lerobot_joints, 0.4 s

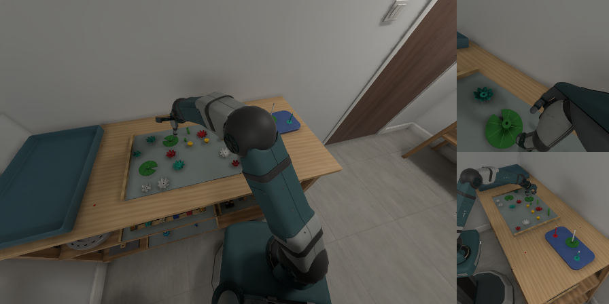R joints -45 36 83 22 27, 531 506 74, -12 26 -96, 92 40 -1, 28, tips 15 17 124, 15 76 126, 6 43 75. Torso joints 492. Camera 14 181 615, 60 6 -80, 10 -99 0
{"j1.pos": -44.6, "j2.pos": 36.0, "j3.pos": 82.7, "j4.pos": 21.6, "j5.pos": 27.0, "grip.pos": 29, "thumb_x.pos": 15.3, "thumb_y.pos": 17.1, "thumb_z.pos": 124.3, "index_x.pos": 15.0, "index_y.pos": 75.9, "index_z.pos": 125.6, "middle_x.pos": 6.2, "middle_y.pos": 43.2, "middle_z.pos": 74.5, "t1.pos": 491.6}

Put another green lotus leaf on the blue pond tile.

{"j1.pos": -46.7, "j2.pos": 39.1, "j3.pos": 81.2, "j4.pos": 19.3, "j5.pos": 27.5, "grip.pos": 29, "thumb_x.pos": 14.7, "thumb_y.pos": 16.7, "thumb_z.pos": 124.1, "index_x.pos": 15.4, "index_y.pos": 76.5, "index_z.pos": 125.8, "middle_x.pos": 6.1, "middle_y.pos": 43.2, "middle_z.pos": 74.6, "t1.pos": 491.6}
